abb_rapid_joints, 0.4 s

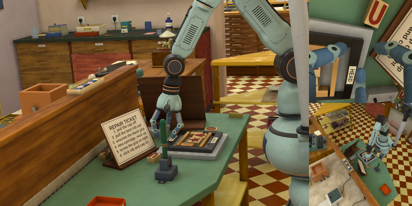R joints -19 23 121 -4 20 40, 421 154 89, 17 7 -98, 94 -30 14, 47, tips 0 -31 147, 28 16 147, -27 16 147. Torso joints 299. Base. Camera -141 1678 650, 35 -90 -26, -94 -34 -8
MoveAbsJ [-19.3,23.0,121.2,-4.4,19.8,40.2], vmax, fine, tool0;
g_MoveTo 47.1;
Set_thumb [0.0,-31.5,146.8];
Set_index [27.5,16.0,146.9];
Set_middle [-27.1,15.6,146.6];
Set_torso [299.2];
Set_base [0.0,0.0,0.0];

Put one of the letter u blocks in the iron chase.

MoveAbsJ [-24.1,30.8,106.8,-4.8,33.4,18.0], vmax, fine, tool0;
g_MoveTo 47.4;
Set_thumb [0.0,-31.6,146.8];
Set_index [27.9,16.1,146.9];
Set_middle [-27.5,16.2,146.5];
